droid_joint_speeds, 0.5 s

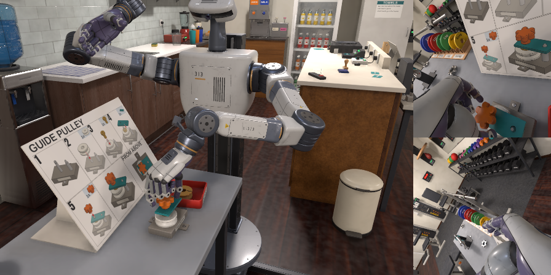R joints 115 51 -67 120 -116 92 -16, 537 -161 485, 76 62 -20, 52 -77 -38, 96, tips 15 -12 123, 21 106 124, 4 106 125, -13 107 122, -28 104 102. L joints 74 27 -67 84 65 -67 15, 650 52 92, 0 0 -100, -78 62 0, 34, tips 15 -13 124, 15 -80 125, 6 -44 74, -10 -41 66, -21 -39 59. Torso joints 616. Camera 1271 385 553, -87 -31 -39, -33 94 0

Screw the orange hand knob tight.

[-0.01, 0.00, 0.00, 0.00, 0.00, -0.01, 0.00, 0.00, 0.000, 0.000, 0.000, 0.000, 0.000, 0.000, 0.000, 0.000, 0.000, 0.000, 0.000, 0.000, 0.000, 0.000, 0.000, 0.04, -0.14, 0.02, -0.31, 0.02, 0.04, -0.12, 0.72, -0.001, -0.005, 0.000, 0.000, 0.000, 0.000, 0.000, 0.000, 0.000, 0.000, 0.000, 0.000, 0.000, 0.000, 0.000, 0.000]
